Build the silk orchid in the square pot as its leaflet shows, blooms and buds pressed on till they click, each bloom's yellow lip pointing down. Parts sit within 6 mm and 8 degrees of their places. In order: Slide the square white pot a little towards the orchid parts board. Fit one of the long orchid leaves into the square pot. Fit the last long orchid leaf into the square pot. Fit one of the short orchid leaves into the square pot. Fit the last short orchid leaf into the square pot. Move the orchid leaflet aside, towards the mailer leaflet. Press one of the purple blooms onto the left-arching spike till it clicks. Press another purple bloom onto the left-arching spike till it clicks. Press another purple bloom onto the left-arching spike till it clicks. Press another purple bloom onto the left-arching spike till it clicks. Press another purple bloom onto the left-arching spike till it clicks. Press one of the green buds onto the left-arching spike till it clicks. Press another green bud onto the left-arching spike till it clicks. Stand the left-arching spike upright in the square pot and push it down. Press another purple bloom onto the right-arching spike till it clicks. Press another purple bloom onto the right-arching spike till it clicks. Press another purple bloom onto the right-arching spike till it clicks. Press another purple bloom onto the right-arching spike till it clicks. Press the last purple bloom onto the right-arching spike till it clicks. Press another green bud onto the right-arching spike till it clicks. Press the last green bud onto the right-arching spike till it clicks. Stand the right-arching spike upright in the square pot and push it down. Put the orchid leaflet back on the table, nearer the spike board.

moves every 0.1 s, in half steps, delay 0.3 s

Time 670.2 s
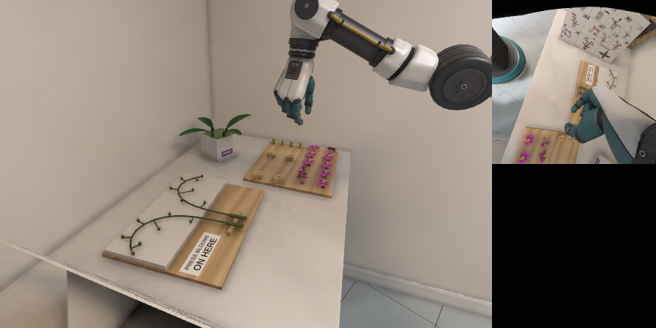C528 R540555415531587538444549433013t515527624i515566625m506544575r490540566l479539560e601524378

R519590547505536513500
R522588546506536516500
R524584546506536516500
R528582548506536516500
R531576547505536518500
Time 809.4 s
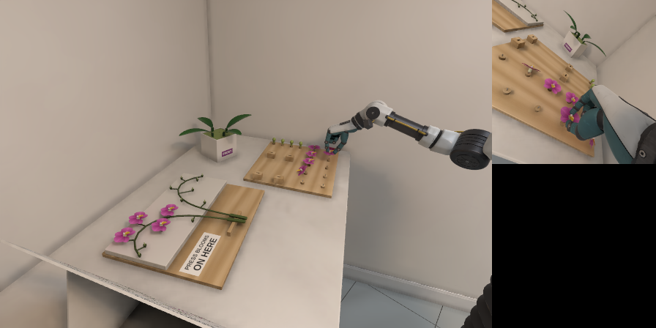C528 R591615505486599507410484540004t515533624i516561626m507544569r490541561l479540555e675587436

R472492466502522506500
R480496473502516504500
R489496485
R495496492
hold
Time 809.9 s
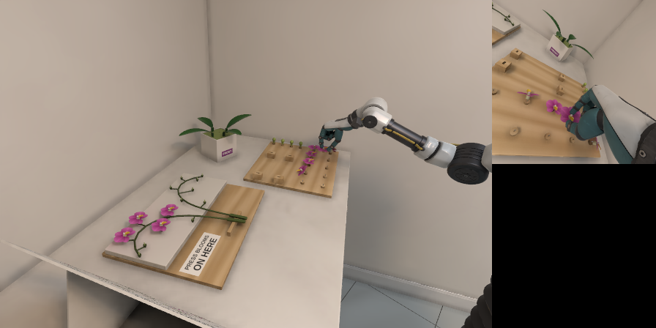C528 R581611495484598512423479560004t515533624i516561626m507544569r490541561l479540555e668594427

hold
B502501503
B507504513
B515508528
B522513543
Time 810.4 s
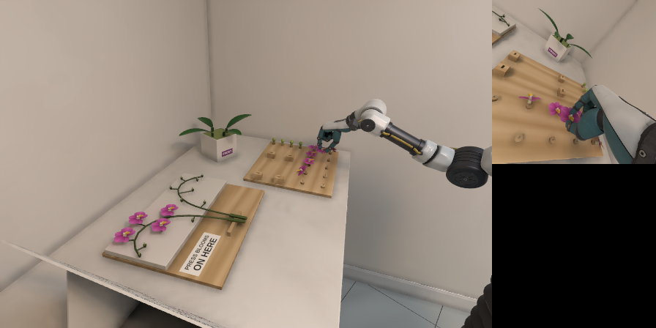C528 R580611494484598513424479562004t515533624i516561626m507544569r490541561l479540555e667594426

B529517555
B534520565
Rt501503499 B536522570
B538524574
B538524575
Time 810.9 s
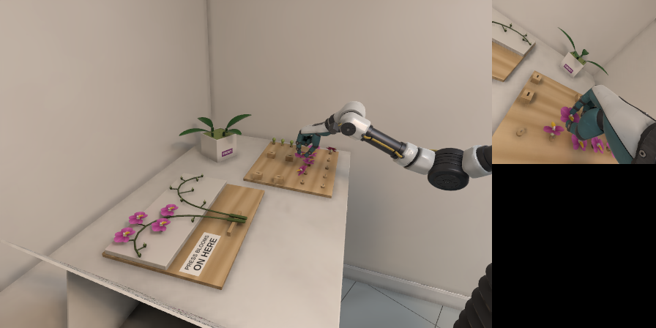C528 R546611475482598511416479551004t515533624i516561626m507544569r490541561l479540555e637595419

B537523572
B533520564
B528517555
B522513543
B515509530
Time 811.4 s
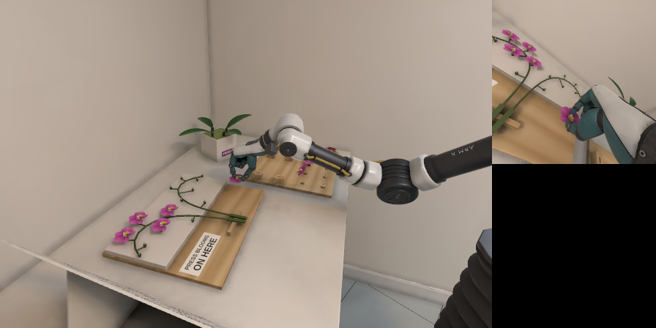C528 R485611422480598505405479525004t516533624i516560626m507544569r490541561l479540555e593595398

R506496501499500502500 B507504514
hold
hold
hold
hold
